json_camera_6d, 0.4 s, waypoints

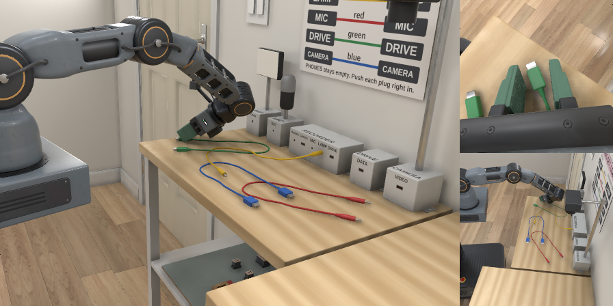R -122 -57 1313, -80 46 38, 26 -31 91, 32. Base. Camera 1207, 3 -94 -33
{"arm": {"position": [-0.122, -0.057, 1.313], "rotation": [-0.542, -0.831, -0.127, 0.260, -0.310, 0.914], "gripper": 0.032}, "base": [0.000, 0.000, 0.000]}

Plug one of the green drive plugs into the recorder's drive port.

{"arm": {"position": [-0.122, -0.057, 1.313], "rotation": [-0.543, -0.830, -0.128, 0.260, -0.311, 0.914], "gripper": 0.000}, "base": [0.000, 0.000, 0.000]}
